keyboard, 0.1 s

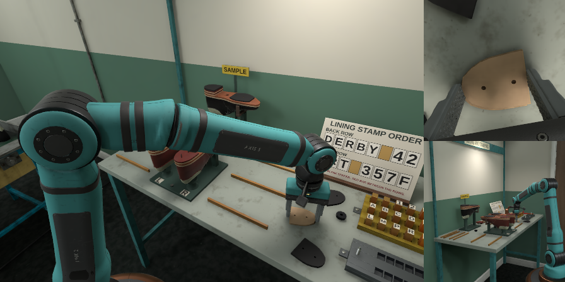R 232 592 509, 0 100 0, -96 0 28, 72. Camera 611, -4 52 85, 100 7 0

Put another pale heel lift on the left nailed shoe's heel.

> a1 r5 x11
